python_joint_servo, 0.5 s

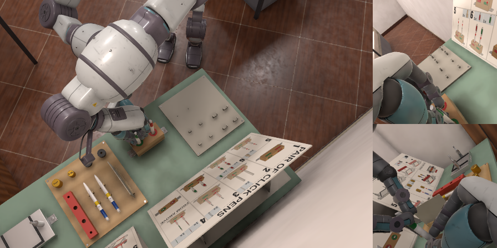R joints 79 28 -51 110 -9 -60 138, 879 24 874, 66 71 -25, 73 -68 0, 0, tips 22 44 153, 24 69 155, 9 55 79. L joints 146 -6 -134 38 125 -115 157, 890 30 942, 0 0 -100, 61 -80 0, 1, tips 22 -50 153, 34 -76 155, 9 -67 154. Torso joints 269. Base. Camera 1156 226 1838, -34 -5 -94, -17 99 0
right.servo_j([1.379, 0.481, -0.896, 1.915, -0.153, -1.047, 2.404])
right.gripper.move(0.000)
right.move_thumb(0.022, 0.044, 0.153)
right.move_index(0.024, 0.069, 0.155)
right.move_middle(0.009, 0.055, 0.079)
left.servo_j([2.546, -0.106, -2.344, 0.659, 2.178, -2.012, 2.740])
left.gripper.move(0.001)
left.move_thumb(0.022, -0.050, 0.153)
left.move_index(0.034, -0.076, 0.155)
left.move_middle(0.009, -0.067, 0.154)
torso.move(0.269)
base.move(0.000, 0.000, 0.000)

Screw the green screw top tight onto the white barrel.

right.servo_j([1.379, 0.479, -0.897, 1.913, -0.154, -1.046, 2.404])
right.move_thumb(0.023, 0.051, 0.151)
right.move_index(0.025, 0.062, 0.153)
left.servo_j([2.629, 0.060, -2.168, 1.092, 1.778, -1.786, 2.366])
left.gripper.move(0.000)
left.move_thumb(0.022, -0.057, 0.151)
left.move_index(0.033, -0.070, 0.154)
left.move_middle(0.009, -0.066, 0.153)
